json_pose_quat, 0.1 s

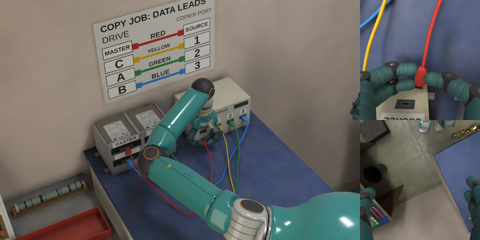R 334 -163 324, 0 0 -100, 0 100 0, 126, tips 0 -75 146, 12 74 147, -12 74 147. L 568 307 35, 5 -1 -100, -37 93 -3, 9, tips 0 14 129, 12 -11 130, -12 -13 131. Base. Camera -852 406 1290, 78 -1 -63, -4 -100 -4
{"right": {"position": [0.334, -0.163, 0.324], "rotation": [0.000, 0.001, 1.000, 0.002], "gripper": 0.126, "thumb": [0.000, -0.075, 0.146], "index": [0.012, 0.074, 0.147], "middle": [-0.012, 0.074, 0.147]}, "left": {"position": [0.568, 0.307, 0.035], "rotation": [0.023, -0.189, 0.982, -0.012], "gripper": 0.009, "thumb": [0.000, 0.014, 0.129], "index": [0.012, -0.011, 0.130], "middle": [-0.012, -0.013, 0.131]}, "base": [0.000, 0.000, 0.000]}

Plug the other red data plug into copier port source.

{"left": {"position": [0.554, 0.322, 0.018], "rotation": [0.000, -0.143, 0.990, -0.001], "gripper": 0.000, "thumb": [0.000, 0.006, 0.124], "index": [0.012, -0.003, 0.125], "middle": [-0.012, -0.005, 0.127]}}
